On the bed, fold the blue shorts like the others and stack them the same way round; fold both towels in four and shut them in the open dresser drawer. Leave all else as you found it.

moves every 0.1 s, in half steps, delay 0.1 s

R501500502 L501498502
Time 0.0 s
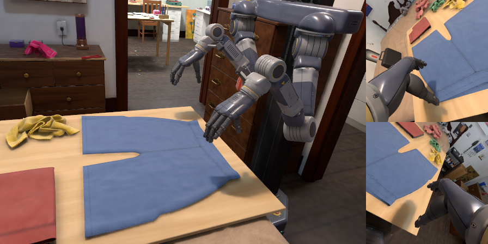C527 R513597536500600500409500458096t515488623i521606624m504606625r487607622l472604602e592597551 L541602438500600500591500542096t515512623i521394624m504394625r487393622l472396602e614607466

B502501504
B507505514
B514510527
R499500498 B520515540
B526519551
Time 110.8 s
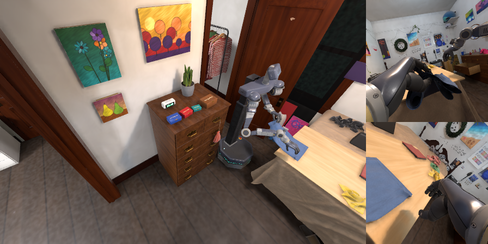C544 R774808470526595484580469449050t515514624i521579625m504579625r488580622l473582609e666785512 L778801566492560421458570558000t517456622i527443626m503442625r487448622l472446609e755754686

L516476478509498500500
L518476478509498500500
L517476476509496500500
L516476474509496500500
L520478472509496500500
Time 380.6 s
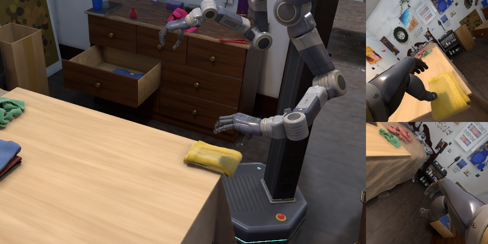C533 R492693698475597503404474513039t515520624i522574626m504574625r487575622l472577609e595688715 L549709545449583523575556465074t515498624i521409625m504408625r487408622l472407608e634675584

L547542479509498519500e486508497
L537546484507498518500l500501500e485506489
L529546488507496516500l500501500e483504483
L516546493509498517500e479504477
L506546498507500516500l500501501e474506470
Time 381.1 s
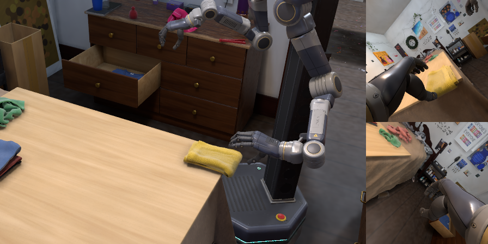C533 R492693698475597503404474513039t515520624i522574626m504574625r487575622l472577609e595688715 L559721540434570527565571473074t515498624i521409625m504408625r487408622l472407608e629677581

L498546504507500516500
L492542506507500514500l501500500
L483534509503500510500l500499500
L475526513502500504500
L469516516502500502500
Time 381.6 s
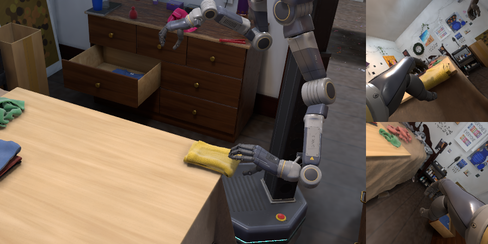C533 R492693698475597503404474513039t515520624i522574626m504574625r487575622l472577609e595688715 L557731541425559531554581477074t515498624i521409625m504408625r487408622l473407608e622678574

L465508518502500502500t500499500i500501500r500501500l500501500
L469504516502500506500t500494500i500503500m500502500
L477500513502500508500t500497500m500503500r500503500l500501500
L488496507502500506500t500496500m500502500
L496492504502500504500t500491500i500506500m500504500r500504500l499500500
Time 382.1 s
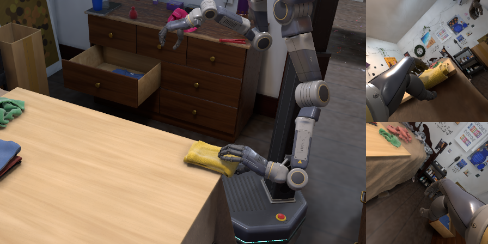C533 R492693698475597503404474513039t515520624i522574626m504574625r487575622l472577609e595688715 L548733545423555532550584479068t515494624i521412625m504411625r487410622l474412610e617680573

L500492502t500499500i500501500m500501500r500505500l499500500
L502490500t500494500i500504500m500503500r500507500l499503499
L502490500t500501500i500501500m500503500r500502500l499498499
L502490500t500497500i500502500m500501500r500503500l499502499
L504488502t500491499i500505500m500502500r500503500l500503499
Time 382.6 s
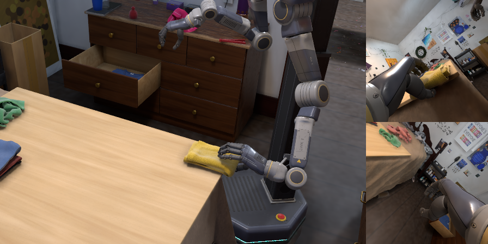C533 R492693698475597503404474513039t515520624i522574626m504574625r487575622l472577609e595688715 L547731545422553533549585479059t515489624i521416625m504415625r487417622l473414609e618680575

L506486502t500501500i500501500
L504486500t500496500i500503500m500503500r500504500l500503500
L504488500t500502500i500501500m500504500r500500499l500499500
L504492500r500499500
Lt500502500
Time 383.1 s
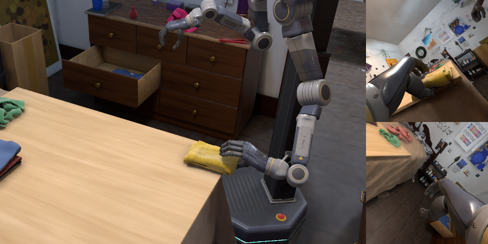C533 R492693698475597503404474513039t515520624i522574626m504574625r487575622l472577609e595688715 L548728545422553533549584479051t515485624i521420625m504418625r487420621l473418609e620680576

L502498500500500502500
hold
hold
L500498502t500496500i500504500m500504500r500504500l500504500
L498498504i500502500m500501500r500506500l500505500
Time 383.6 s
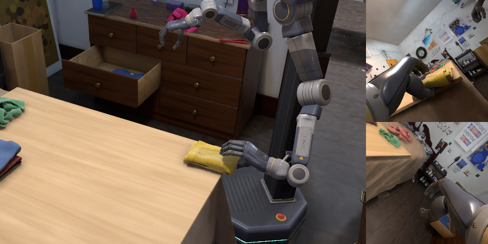C533 R492693698475597503404474513039t515520624i522574626m504574625r487575622l472577609e595688715 L548728544422553533549585479052t515487624i521420625m504419625r487419622l473418609e620680576

Lt500490499i500505500m500502500l500505500
L498500502t500496500i500505500m500505500r500505500l500505500
L498502502t500496500i500505500r500504500
Lt500498500i500505500m500505500r500505500l500505500
L500502502t500497500i500505500m500505500
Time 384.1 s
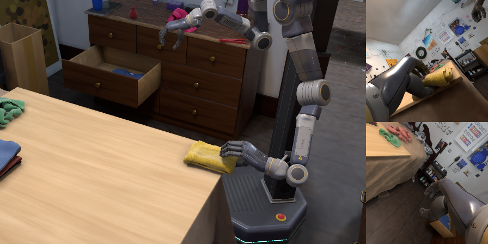C533 R492693698475597503404474513039t515520624i522574626m504574625r487575622l472577609e595688715 L547728545422553533549585479037t515479624i521427625m504426625r487428622l473426609e620680576

L500504504t500497500i500505500m500505500r500504500l500504500
L500504502t500497500i500504500m500505500
L500502502t500496500i500505500m500505500r500505500l500504500
L500502502t500496500m500504500
L502502502t500496500i500505500m500505500r500505500l500505500
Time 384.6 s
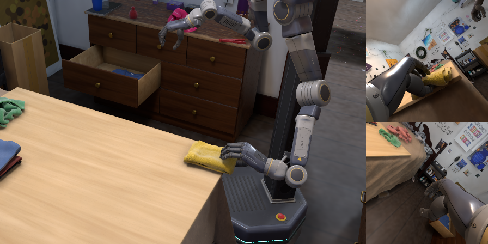C533 R492693698475597503404474513039t515520624i522574626m504574625r487575622l472577609e595688715 L547729545422553533549585479025t515475624i521435625m504434625r487434622l473431609e619680576

L502502500t500496500i500503500
L502502500t500496500i500504500m500505500r500504500l500504500
L502504500t500496500l500503500
Lt500496500
L502500502t500497499i500503499r500504500l500505500
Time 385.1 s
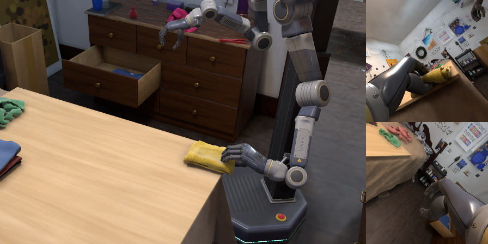C533 R492693698475597503404474513039t515520624i522574626m504574625r487575622l472577609e595688715 L547730545422553533549585479014t516469624i521440626m504440625r487440622l473438609e618680574

Lt500490497i500507498m500503499r500507500l500507500
L502500502t501483495i499511497m500506498
Lt502481494i499511497
Li499510496m500505498
Lt502482494i499511496m500506498r500502499l500502500
Lr500503499
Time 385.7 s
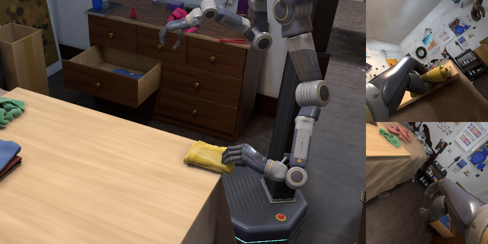C533 R492693698475597503404474513039t515520624i522574626m504574625r487575622l472577609e595688715 L547731545422553533549585479007t515465624i521442626m504442625r487447622l473446609e618680575

Li500512496
Lm500506498l500501500
Lt502481493
Lr501503500
L500490502i499513496m500506497l500501500e499504510
L496474504502500498500e507506520
L492458506m501507497e514506529
L490446507t502480493l500501500e516506531
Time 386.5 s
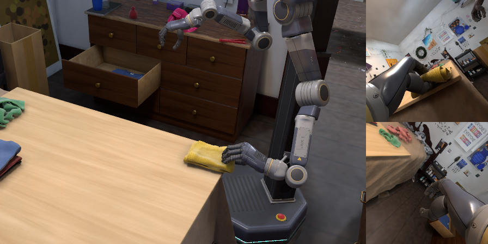C533 R492693698475597503404474513039t515520624i522574626m504574625r487575622l472577609e595688715 L547727545422553533549585480007t516465624i522443626m503443625r488448623l473447609e620681579

L488436507i499513495r500502499e516506537
L485428509498498496500e516508543
L481422511496496494500t501479493e513508547
L481416511496494494500e510506543
L483416513496494492500r500502499e508502537
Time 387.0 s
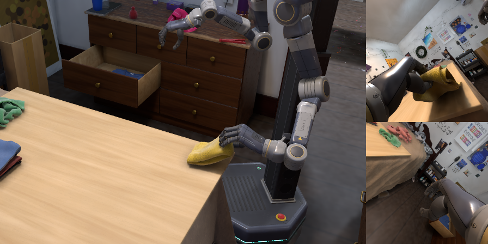C533 R492693698475597503404474513039t515520624i522574626m504574625r487575622l472577609e595688715 L542708547424557530553582480007t516465624i522443626m504443625r487448622l473448609e624682590

L483420515498494492500t501479492m500507497l500501500e508500529
L483424515498496494500i498514495e507500520
L487432515496496496500
L489442513498496496500
L491454512498496496500m500507497r501502500
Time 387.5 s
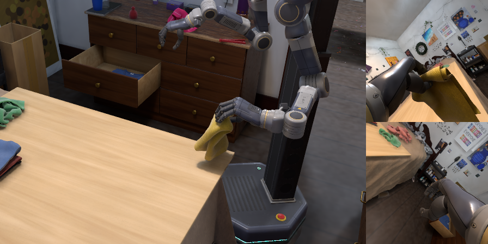C533 R492693698475597503404474513039t515520624i522574626m504574625r487575622l472577609e595688715 L538688551427563525560578480007t516465625i521443626m504444625r487449622l473449609e626682595

L494470508
L498486504t502478492r500503499
hold
hold
Lm501507497
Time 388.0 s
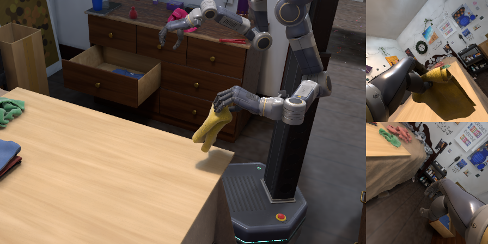C533 R492693698475597503404474513039t515520624i522574626m504574625r487575622l472577609e595688715 L536683552427564524561576480007t515465625i521443626m504444625r487450622l473449609e627682595

hold
hold
hold
hold
hold
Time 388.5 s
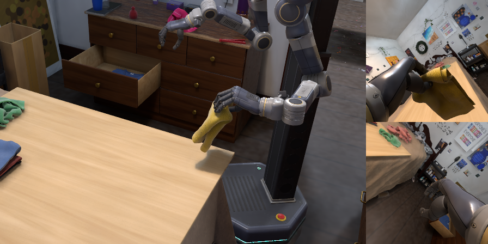C533 R492693698475597503404474513039t515520624i522574626m504574625r487575622l472577609e595688715 L536683552427564524561577480007t516466625i521443626m504444625r487450622l473449609e627682595

hold
hold
hold
hold
hold
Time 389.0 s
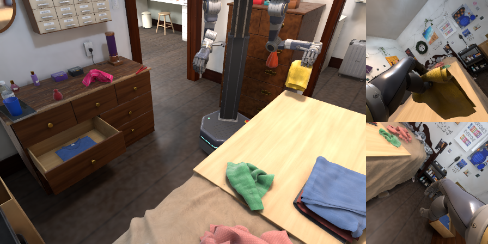C536 R535645588489597477459474413039t515520624i522574626m504574625r487575622l472577609e550640692 L688635585455564438537577552007t516466625i521443626m504444625r487450622l473449609e675634685

hold
hold
hold
hold
hold
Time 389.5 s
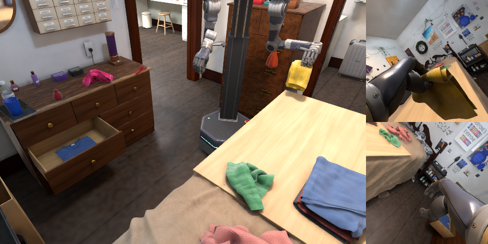C536 R535645588489597477459474413039t515520624i522574626m504574625r487575622l472577609e550640692 L688635585455564438537577552007t516466625i521443626m504444625r487450622l473449609e675634685

hold
hold
hold
hold
hold
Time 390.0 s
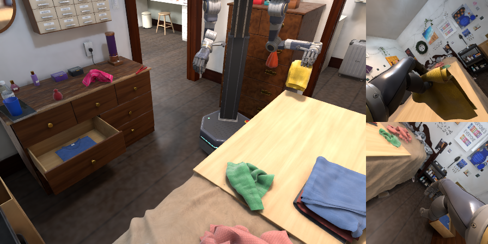C536 R535645588489597477459474413039t515520624i522574626m504574625r487575622l472577609e550640692 L688635585455564438537577552007t516466625i521443626m504444625r487450622l473449609e675634685

hold
hold
hold
hold
hold
